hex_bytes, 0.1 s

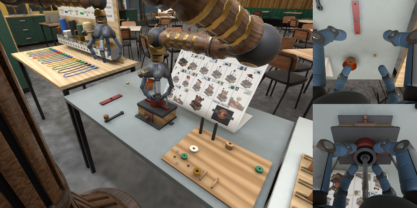R 4 427 793, 0 100 0, -6 0 100, 58, tips 0 -39 179, 40 0 179, 0 39 179, -38 0 179. L -295 295 1035, 0 100 0, -100 0 -5, 115, tips 0 67 179, 67 0 179, 0 -67 179, -67 0 179. Base. Camera 1343, 0 52 85, 100 0 0

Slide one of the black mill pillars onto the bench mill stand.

800800800800800800A95800800800800800800800800800800800800800800800800800800696800800800800800800800800800800800800800800800
